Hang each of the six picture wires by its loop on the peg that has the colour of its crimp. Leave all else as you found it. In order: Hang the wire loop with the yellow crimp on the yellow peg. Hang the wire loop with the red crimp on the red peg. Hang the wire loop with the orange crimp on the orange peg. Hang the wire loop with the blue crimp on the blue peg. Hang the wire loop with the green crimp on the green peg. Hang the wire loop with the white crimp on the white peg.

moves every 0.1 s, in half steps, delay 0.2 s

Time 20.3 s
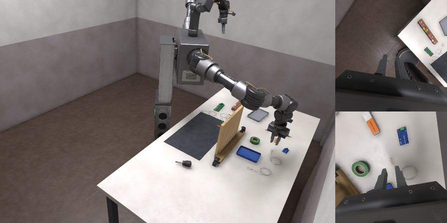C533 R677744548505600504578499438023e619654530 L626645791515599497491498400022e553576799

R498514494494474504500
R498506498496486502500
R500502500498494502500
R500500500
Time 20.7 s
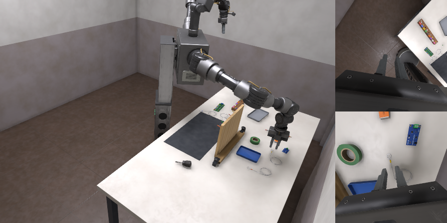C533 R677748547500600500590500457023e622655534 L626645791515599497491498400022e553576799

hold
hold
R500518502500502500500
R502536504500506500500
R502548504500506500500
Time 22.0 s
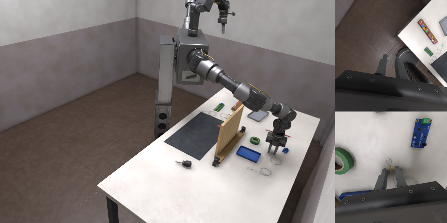C533 R677759547500600500589500454022e624662538 L626645791515599497491498400022e553576799

hold
R500508500
R500504500500500500477
hold
R500502500
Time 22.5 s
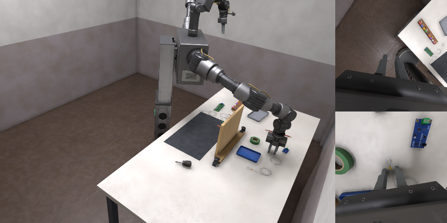C533 R677759547500600500589500454023e624662538 L626645791515599497491498400022e553576799

hold
hold
R502502500
hold
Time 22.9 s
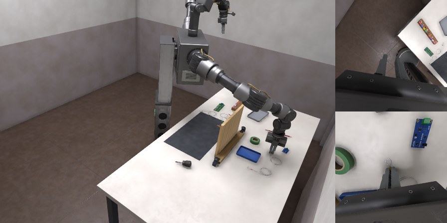C533 R677759547500600500589500454003e624662538 L626645791515599497491498400022e553576799

hold
R502482500 L502520510498506494500
R502460502 L507544522493512488500
R506440510504494500500 L506578542491524476500
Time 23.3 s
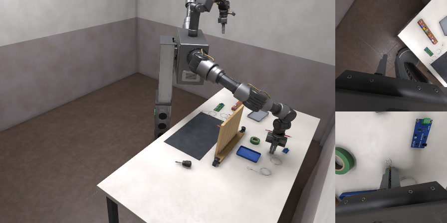C533 R677759547500600500589500454003e624662538 L626645791515599497491498400022e553576799

R511434528510490500500 L505602558489536468500
R524436551516484497500 L507610560490540464500
R537438572518482495500 L510608554494540466500e452636554
R548438588518480495500e533462530 L516608547501540468500e459594528
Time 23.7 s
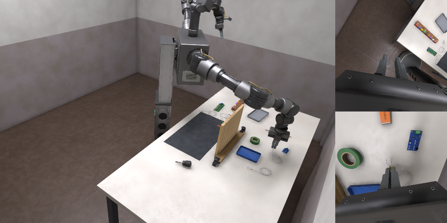C533 R679748550501600504591501459003e624657536 L627661799530594486472495404022e546594811

R556432594516480493500e538454538 L518616547507542468500e467560514
R558422595514480491500e538454542 L520624551511540467500
R557414598512482489500e538448542 L519630557513538469500
R552414592508484490500e534444544 L519626557515532471500
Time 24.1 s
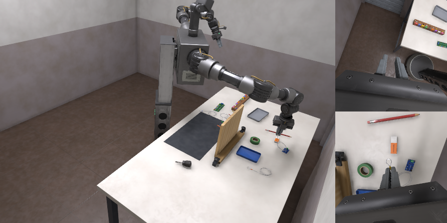C533 R690733570504598517596501473003e631647543 L631687810546585474443506418022e537618820

R548418582505486488500 L518620553515528473500
R539432564504488490500 L516596541513524479500
R528452545504490494500 L509570532511518485500
R519472527504494496500 L503544520508510490500
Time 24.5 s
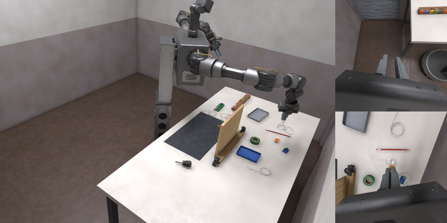C533 R699718586509597521598495482003e636639549 L635709819554579471431522432022e540626821

R511484516 L501524512506504494500
R504492508 L500510506
hold
R500500500 L500502500500500500500
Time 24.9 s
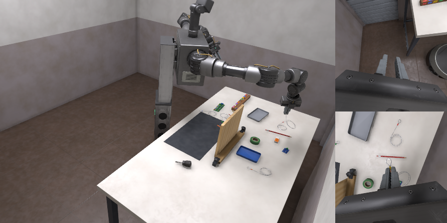C533 R702712591511597523599493486003e638635554 L636717823557577471428530438022e544631822

hold
hold
hold
hold
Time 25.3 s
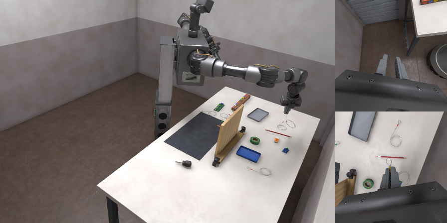C533 R702712591511597523599493486003e638635554 L636717823557577471428530438022e544631822

hold
hold
hold
hold
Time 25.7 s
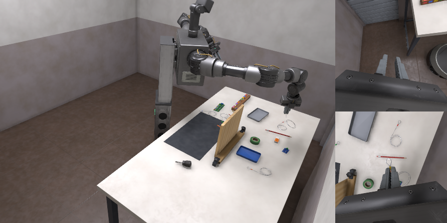C533 R702712591511597523599492486003e638635554 L636717823557577471428530438022e544631822

B500500499
B500500494
B499500486
B498500477
R500500496 B498500469
L500498496 B497500460
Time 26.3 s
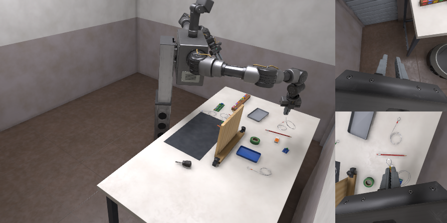C533 R700712587511597523598493483003e636635552 L640717821556577469426530440022e547631822

R500500496 L502498498 B497500453
L502498498 B496500447
R498500498 B496500440
L500500498 B495500434
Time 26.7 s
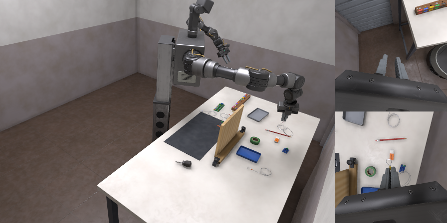C533 R688712567514597521595492471003e622635542 L657717806552577463419530449022e563631820

B495500430
R498500498 L500498498 B495500426
B495500421
L500500498 B494500418
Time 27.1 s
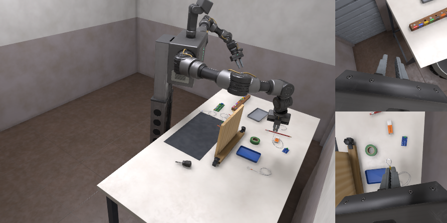C533 R660712535519597518587493450003e587635524 L684717775542577452410530469022e598631809

B494500417
B494500415
B494500415
B494500415
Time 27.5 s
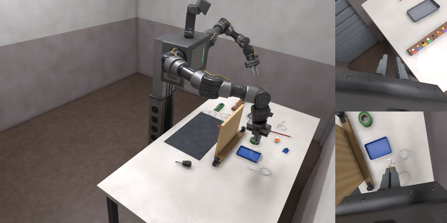C533 R623712509522597513572493431003e549635516 L705717736529577443405530492022e630631789

B494500417
B494500419
B495500423
B495500426
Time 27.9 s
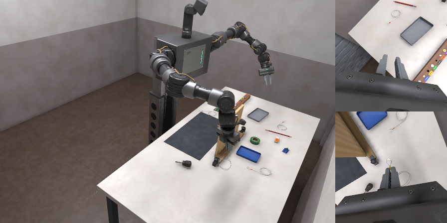C533 R581712492525597507553493416003e511635517 L715717693515577438406530515022e655631763

B495500431
B495500438
B496500444
B496500450
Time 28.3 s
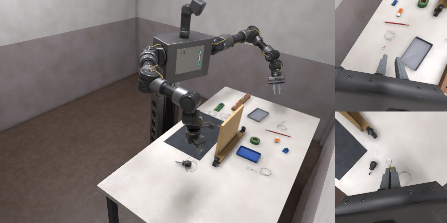C533 R543712487526597502535493406003e479635525 L715717655502577436411530534022e671631736

R502500500 L502500502 B497500458
R502500500 B498500466
L502500504 B498500473
R502500500 B498500481
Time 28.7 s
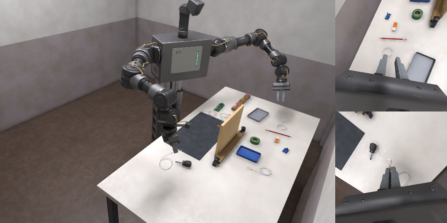C533 R521712487526597499523492403003e464635532 L712717634494577436415530544022e677631722

R502498500 L500500504 B499500491
R504498502 L500500504
hold
hold
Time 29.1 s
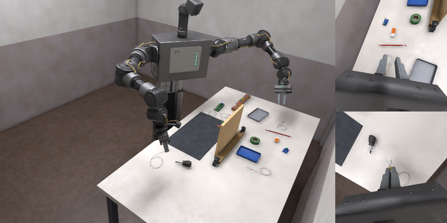C533 R512712488526597497519492402003e456635537 L710717626491577437418530548022e680631713

hold
hold
hold
hold
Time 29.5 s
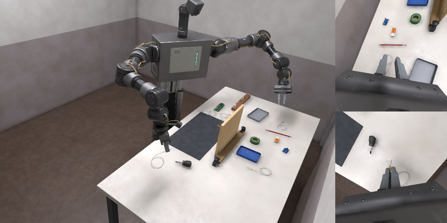C533 R513712488526597497519493402003e457635537 L710717627491577437418530548022e679631714

hold
hold
hold
hold
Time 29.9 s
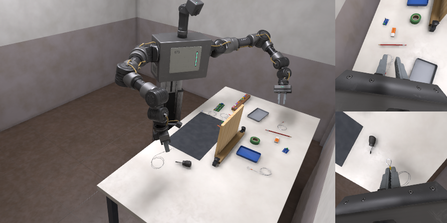C533 R513712488526597497519492402003e457635537 L710717627491577437418530548022e679631714

hold
hold
R515500515500500496500
R534502534498502492500 L500500498
R559504563497504484500
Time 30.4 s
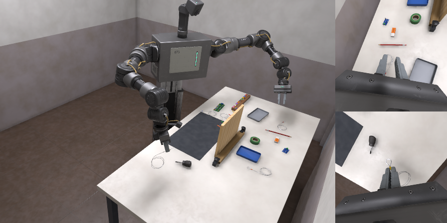C533 R513712488526597497519492402003e457635537 L710717627491577437418530548022e679631714

R580506582495508476500
R595508598497508468500
R601508599496508464500
R603506601496510464500
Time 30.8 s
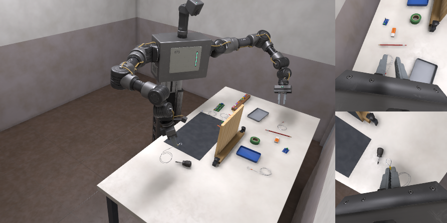C533 R526713501537593493514488402003e450639538 L710717627491577437418530548022e679631714

R603506601498510464500
R603506603498510462500
R599506602498510462500
R597504604500510464500e526570507
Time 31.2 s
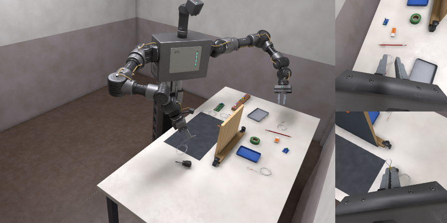C533 R546715522557581489504483401003e446651539 L710717627491577437418530548022e679631714

R597502604500508464500e538572508
R597500604500508464500
R595500604500510466500
R593498606503510468500
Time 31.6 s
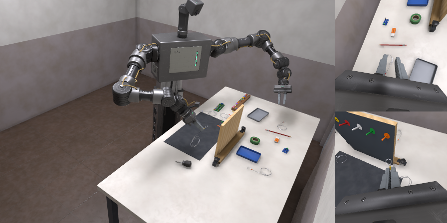C533 R566715542574565484493483402003e451664540 L710717627491577437418530548022e679631714

R593496608503508468500 L500498502
R591494608503508468500
R591494606503508470500e576632583
R585494600505510472500e576624595
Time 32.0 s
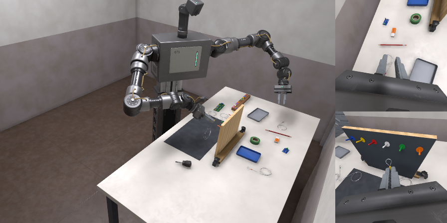C533 R584715563586548480484488402003e463684546 L710717627491577437418530548022e679631714

R574494587505508474500e573610601
R559494567505508478500e558586591
R542496544503506482500 L498500500
R527496525503504488500
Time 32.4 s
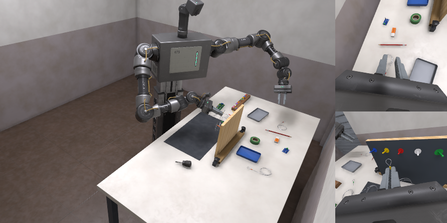C533 R600714582592533477477495403003e478708563 L710717627491577437418530548022e679631714

R514500509504502492500
hold
hold
R500500502
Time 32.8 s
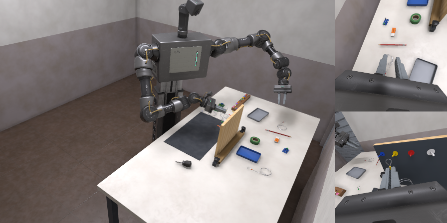C533 R605713587593526475474500403003e484716573 L710717627491577437418530548022e679631714

hold
hold
hold
hold
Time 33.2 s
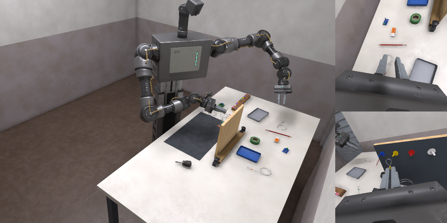C533 R605713587593526475474500403003e484716573 L710717627491577437418530548022e679631714

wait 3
R514500489
R525502479
R535504474
R533506472 L500500498
R529506475
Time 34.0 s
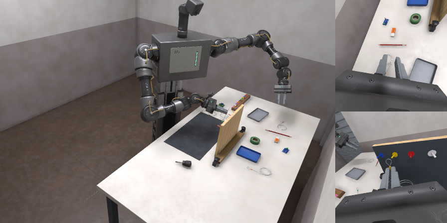C533 R608713585593526475474500403003e486715572 L710717627491577437418530548022e679631714

R525510479
R516510489
R506508494500500500519
R500504500 L500500502
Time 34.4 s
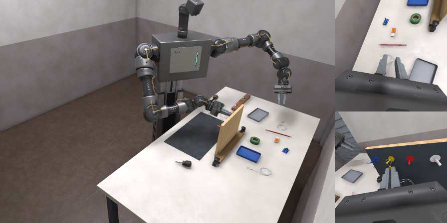C533 R615715580593526475475500403003e490712570 L710717627491577437418530548022e679631714

R500502500
hold
hold
hold
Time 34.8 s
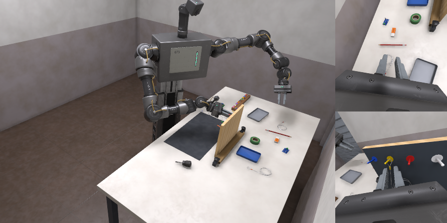C533 R615716580593526475474500403022e490712571 L710717627491577437418530548022e679631714

hold
hold
hold
hold
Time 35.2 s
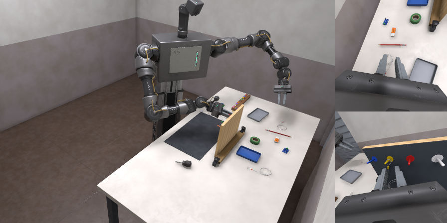C533 R615716579593526475475500403022e491712570 L710717627491577437418530548022e679631714

hold
hold
hold
hold
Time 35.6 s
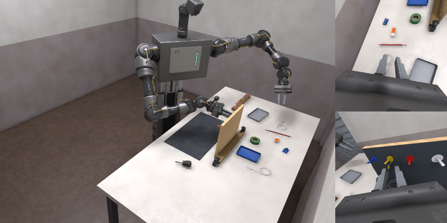C533 R615716579593526475475500403022e491712570 L710717627491577437418530548022e679631714

hold
hold
hold
hold
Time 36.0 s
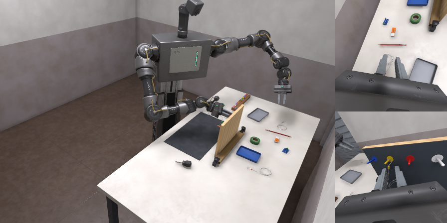C533 R615716579593526475475500403022e490712570 L710717627491577437418530548022e679631714

hold
hold
R483494513 L510520502508502496500
R465488522502502500500 L522544501520506491500
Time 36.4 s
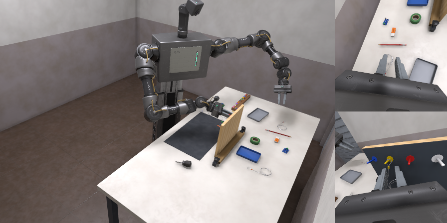C533 R615716579593526475475500403022e490712570 L710717627491577437418530548022e679631714

R445484517514504497500 L542582500537514484500
R436484499528506495500 L558606505551520478500
R422484468544510492500 L561616517563526477500
R415480442554512490500 L553600528565528483500
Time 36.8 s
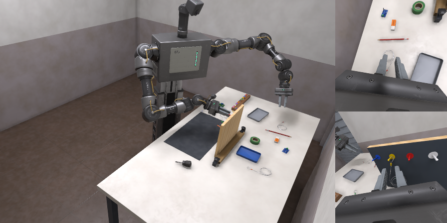C533 R609714583593526475473503404022e486714571 L715725627493584447422528555022e682637708

R413480428558514491500 L533568526558524489500
R414480426558516493500e407430434 L517540521546518492500
R416480424558518495500 L509518512530510493500
R420482422556520497500 L504506506518506495500
